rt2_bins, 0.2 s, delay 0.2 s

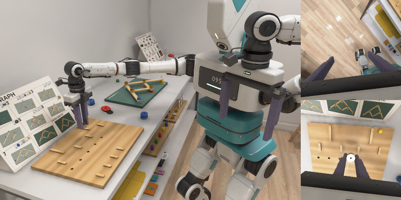R 613 -346 899, 0 -1 -100, -86 -52 0, 29. L 350 269 1106, 0 0 -100, 0 -100 0, 128. Base. Camera 866 575 1442, -51 -75 -43, -82 57 -2

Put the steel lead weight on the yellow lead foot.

0 90 105 128 128 128 128 254 128 128 128 128 128 128 0 128 128 128
